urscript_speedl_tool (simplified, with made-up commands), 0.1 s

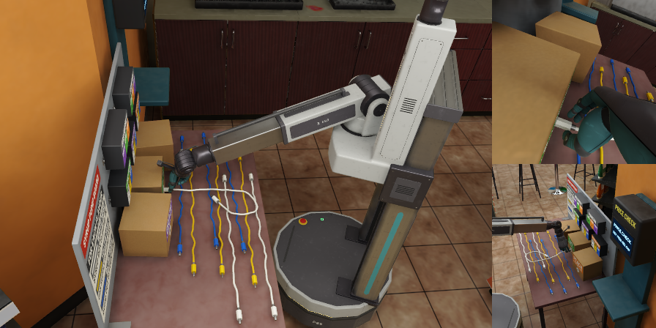R -225 1287 1284, -31 93 -19, 4 21 98, 23, tips 15 28 122, 24 66 123, 6 67 123, -9 32 79, -18 32 70. Base. Camera 2095, 4 66 75, 100 -6 0

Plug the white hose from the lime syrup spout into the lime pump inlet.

speedl(in_tool([-0.051, 0.049, -0.160, -0.13, 0.09, 0.40]), a=5)
rq_move(192)
set_thumb([0.000, 0.000, 0.000])
set_index([0.000, 0.000, 0.000])
set_middle([0.000, 0.000, 0.000])
set_ring([0.000, 0.000, 0.000])
set_little([0.000, 0.000, 0.000])
set_base([0.000, 0.000, 0.00])
